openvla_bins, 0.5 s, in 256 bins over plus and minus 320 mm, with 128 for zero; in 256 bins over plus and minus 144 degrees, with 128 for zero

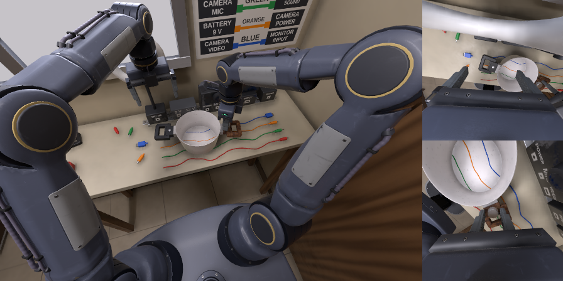R 58 -64 653, 0 56 83, 27 -80 54, 34. L -176 -142 582, 0 56 83, 94 -28 19, 110. Camera 1409, 0 -55 -83

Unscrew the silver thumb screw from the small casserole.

128 128 128 128 132 134 0 128 128 128 128 128 128 255
